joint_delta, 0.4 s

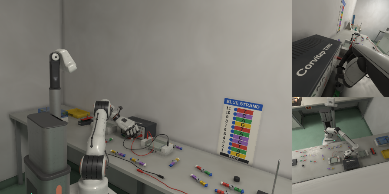R joints -48 46 66 -84 108 113, 662 349 33, 43 -11 -90, 13 -98 18, 0, tips 25 51 155, 26 78 157, 9 64 89, -14 61 80, -31 59 72. Torso joints 318. Base. Camera -521 -884 720, 71 68 -21, 70 -71 7

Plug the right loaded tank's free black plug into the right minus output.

R511562376475620374501t503521489i504480487m500500501r499500500l501500501 B500500500
